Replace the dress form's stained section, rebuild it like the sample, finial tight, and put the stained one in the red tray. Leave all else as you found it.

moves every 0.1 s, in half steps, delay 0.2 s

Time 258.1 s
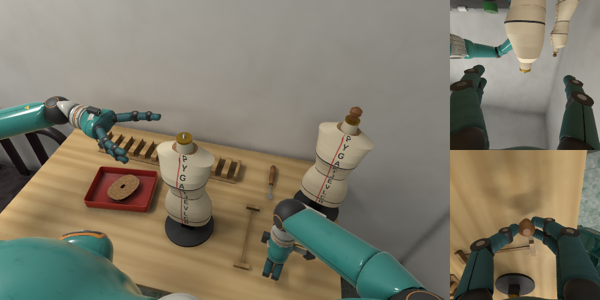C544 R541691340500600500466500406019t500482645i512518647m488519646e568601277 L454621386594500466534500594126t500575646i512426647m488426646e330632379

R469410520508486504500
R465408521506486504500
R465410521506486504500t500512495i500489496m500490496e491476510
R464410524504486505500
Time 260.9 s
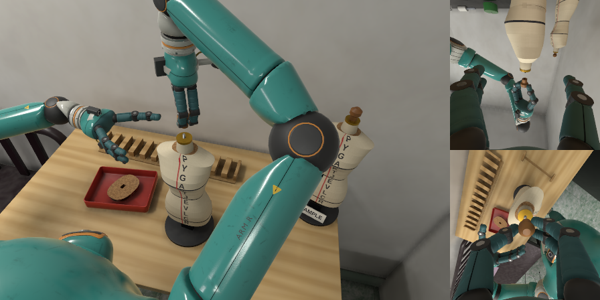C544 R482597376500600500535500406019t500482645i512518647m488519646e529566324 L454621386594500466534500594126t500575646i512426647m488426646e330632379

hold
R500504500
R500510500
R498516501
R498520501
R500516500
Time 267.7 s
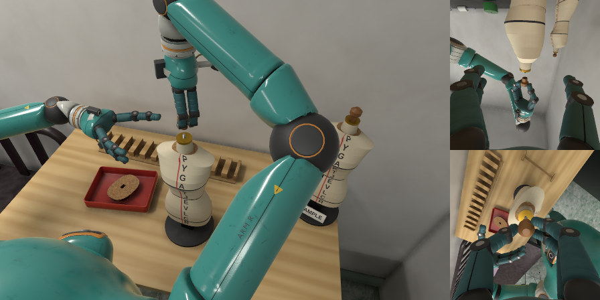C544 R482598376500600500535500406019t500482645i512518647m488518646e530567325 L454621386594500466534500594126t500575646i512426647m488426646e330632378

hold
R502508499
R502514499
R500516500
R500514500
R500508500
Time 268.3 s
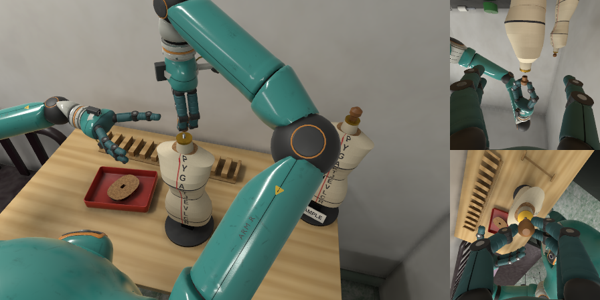C544 R482599376500600500535500406019t500482645i512518647m488518646e531568325 L454621386594500466534500594126t500575646i512426647m488426646e330632378

hold
hold
R500502500
R500506500
R501508502
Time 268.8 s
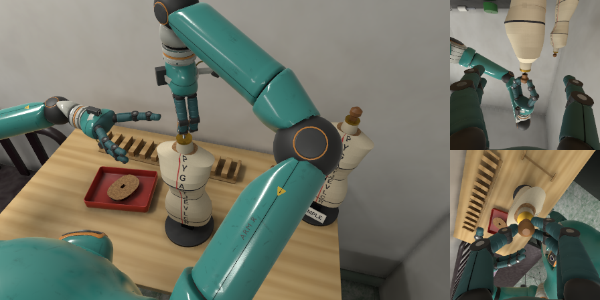C544 R482601376500600500535500406019t500482645i512518647m488518646e531569325 L454621386594500466534500594126t500575646i512426647m488426646e330632378

R500510500
R500510500
R500510500
R500508500
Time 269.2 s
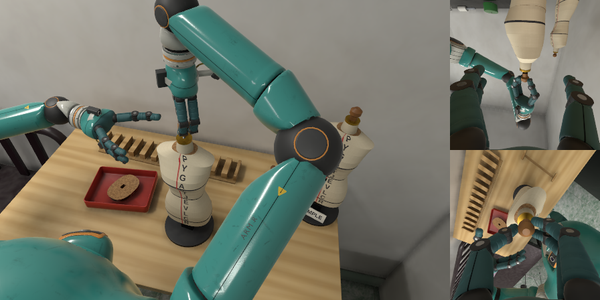C544 R482603376500600500535500406019t500482645i512518647m488518646e532570325 L454621386594500466534500594126t500575646i512426647m488426646e330632378

R500508500
R500500500t500510497i500492497m500493498
Ri500491497
hold
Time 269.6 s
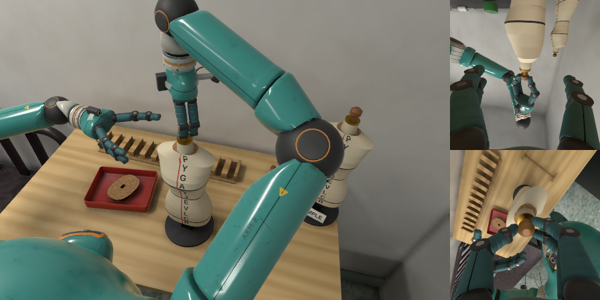C544 R482604376500600500535500406019t500482645i512518647m488518646e533570325 L454621386594500466534500594126t500575646i512426647m488426646e330632378

Rm500492498
hold
hold
R502500499500546500500t500512496i500490497m500491497
R502500499500592500500t500519492i500485495m500486495e497482486
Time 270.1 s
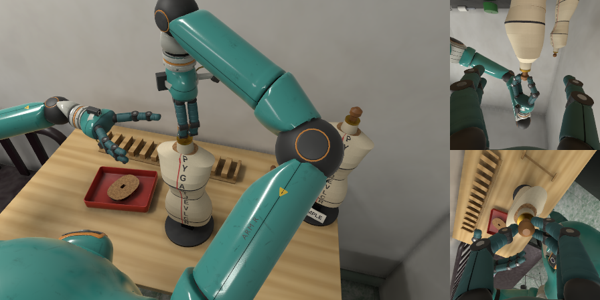C544 R482604376500600500535500406019t500482645i512518646m488518646e532570325 L454621386594500466534500594126t500575646i512426647m488426646e330632378

R502502499500608500500t500520491i500484494m500485494
R502500499500608500500e494478485
R502500499499608503500
R499502498501608502500t500520491i500483493m500484494e492476479 Le500498500
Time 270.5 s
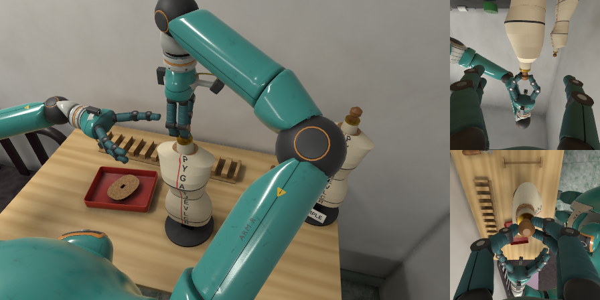C544 R482604376500600500471500404018t500483645i512518647m488518646e532567323 L454621386594500466534500594126t500575646i512426647m488426646e330632378

R501502497498610501500t500523489i500481492m500482492
R499500498498608501500t500524489i500480492m500481492e491480482
R499500498500608500500
R499500498500610500500t500521490i500482493m500483493e484474480
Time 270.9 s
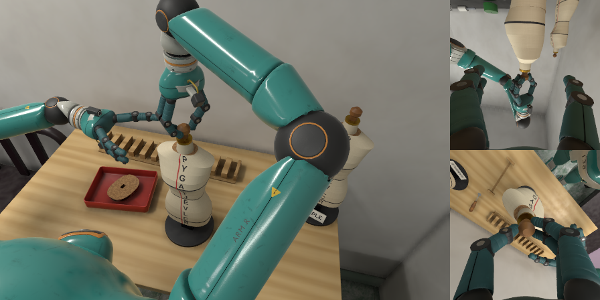C544 R483604375500600500410500456018t500483645i512517646m488518646e530563319 L454621386594500466534500594126t500575646i512426647m488426646e330631378

R499502498500608500500t500518493i500485495m500486495
R497502499500608500500t500517493i500486495m500487495
R497502499500608500500
R499502498500608500500t500520491i500484494m500485494
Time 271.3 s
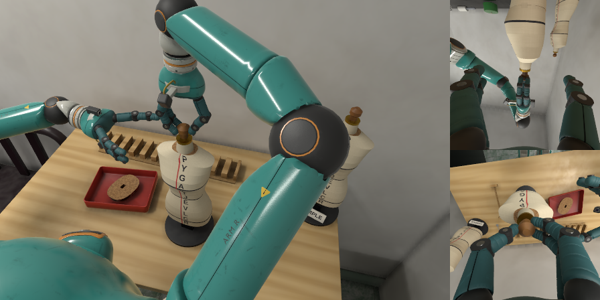C544 R483604375500600500407500536018t500483645i512517646m488518646e527558315 L454621386594500466534500594126t500575646i512426647m488426646e330631379

R497502499500608500500t500518492i500485495m500486495e499498498
R497502499500608500500t500521491i500483494m500484494
R500502500499608503500t500522490i500482493m500483494e500500500
R498502501500610500500t500524488i500480492m500481492e501504504
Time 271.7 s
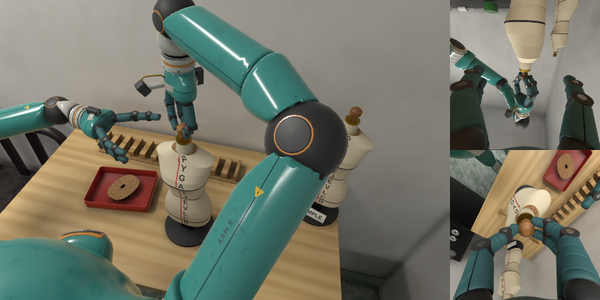C544 R482604375500600500463500593018t500483645i512517646m488518646e526556314 L454621386594500466534499594126t500575646i512426647m488426646e330631378

R499502503500610500500
R499500503500608500500e498500501
R500500500498608501500e500504506
R501502502498608501500
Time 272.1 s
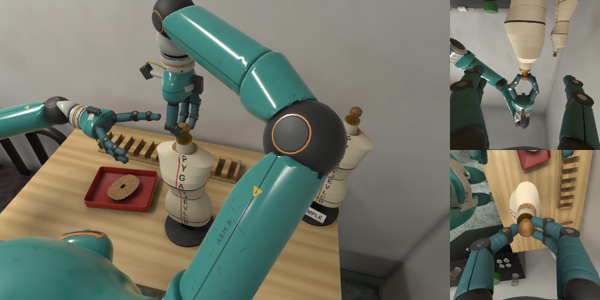C544 R482604375500600501544499590018t500483645i512517646m488518646e525555314 L454621386594500466534500594126t500575646i512426647m488426646e330631378

R499500503500608500500e500500500
R498500501500610500500
R501502502501610502500e500500500
R501502502500610500500
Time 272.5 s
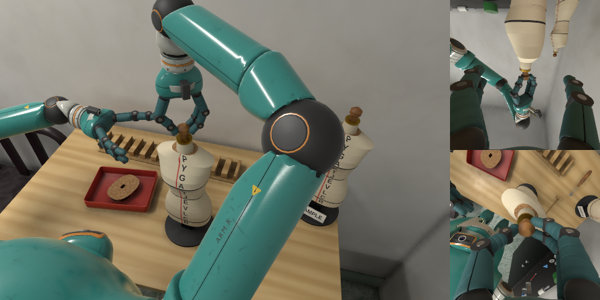C544 R481604375500600500595500530018t500483645i512517646m488518646e525555314 L454621386594500466534500594126t500575646i512426647m488426646e330631378

R503502501498608501500
R501502502498600501500
R500502500500562500500
R500502500500522500500
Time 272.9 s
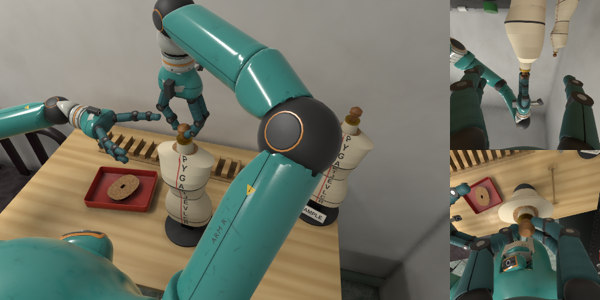C544 R482604376500600500587500450018t500483645i512517646m488518646e523554313 L454621386594500466534500594126t500575646i512426647m488426646e330632379

R500502500500504500500
hold
Rt500518492i500485495m500486495
R500502500500498500500t500506498i500495499m500495499
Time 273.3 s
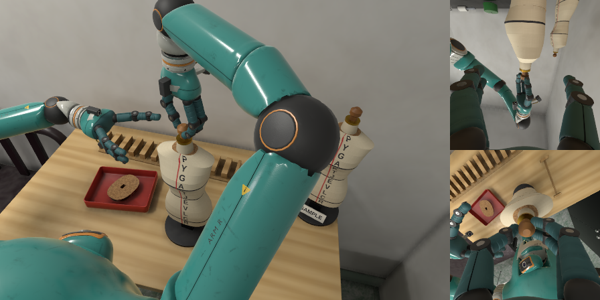C544 R482604376500600500576500435018t500483645i512517646m488518646e522552312 L454621386594500466534500594126t500575646i512426647m488426646e330631379

R500502500500488500500t500499500i500501500m500501500
R501502497500448500500t500498500i500502500m500502500e507506506
R501502497500408500500t500497500i500503500m500503500
R501500497500392500500i500503500m500503500
R502500499500390500500e519522516
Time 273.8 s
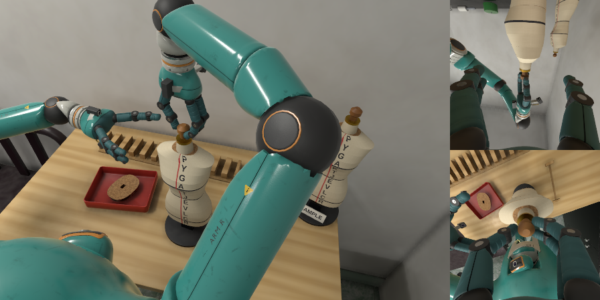C544 R482604375500600500590500457023t500480645i512520647m488520646e523553312 L454621386594500466534500594126t500575646i512426647m488426646e330631379

R502500499500390500500m500499500
R501500497502390499500m500499500
R504500499502390499500t500499500e516520513
R504498499499388498500
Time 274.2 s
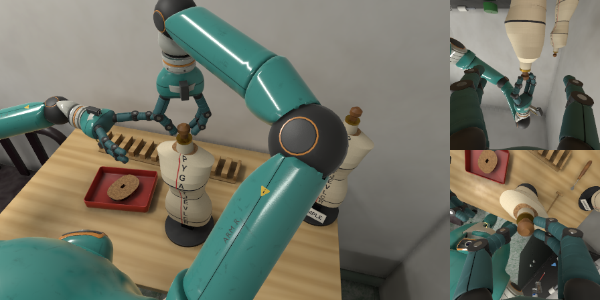C544 R482605375500600500593500538026t500478645i512522647m488522646e527558316 L454621386594500466534500594126t500575646i512426647m488426646e330631378

R502498499499390498500t500499500i500501500m500501500
R501502502500390500500t500499500e512522515
R501500502500390500500t500499500
R502500499499390498500t500499500m500501501
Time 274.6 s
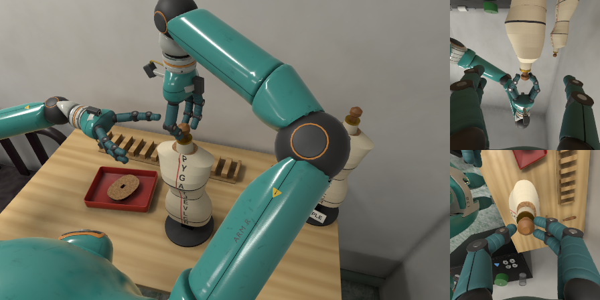C544 R482604375500600500533500594027t500477645i512522647m488521646e531563319 L454621386594500466534500594126t500575646i512426647m488426646e330631378

R503500501499390498500t500499500e508520516
R501500502500388500500
R501500502500388500500
R501502502499390498500e500506506
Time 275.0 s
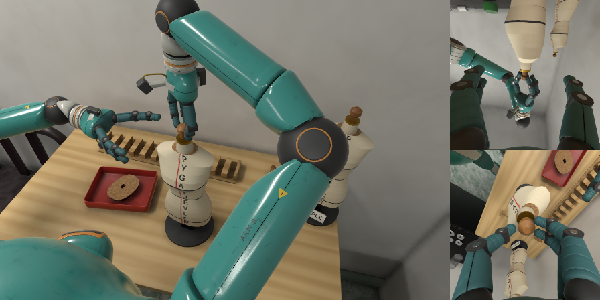C544 R483604375500600500452500588029t500476645i512523647m488523647e532568323 L454621386594500466534500594126t500575646i512426647m488426646e330631378

R501500502499390498500e498500501
R498498501500390500500e497496499
R498500501500390500500e499498498
R501502502500390500500e498498501
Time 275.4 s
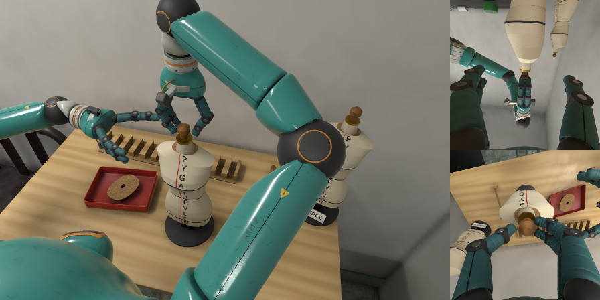C544 R483604375500600500403500523030t500476645i512523647m488523647e533570325 L454621386594500466534500594126t500575646i512426647m488426646e330631379

R501502502499388498500e501506504
R498500501502390499500e499500503
R498498501500390500500e499502503
R497498499500388500500e497496499
